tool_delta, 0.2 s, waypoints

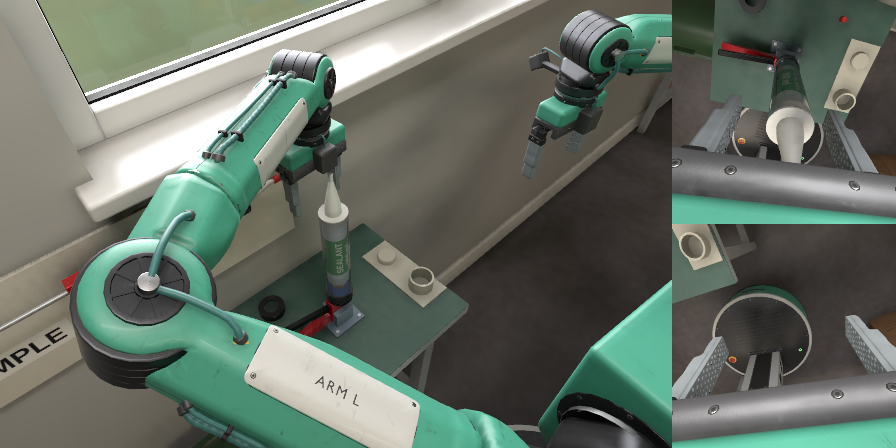R 360 504 639, -1 100 0, 83 1 55, 110. L -60 496 555, 0 100 0, 72 0 70, 76. Base. Camera 844, -4 71 70, 100 5 0

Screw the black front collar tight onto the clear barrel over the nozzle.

R500500500 L522480534500500494500 B500500500
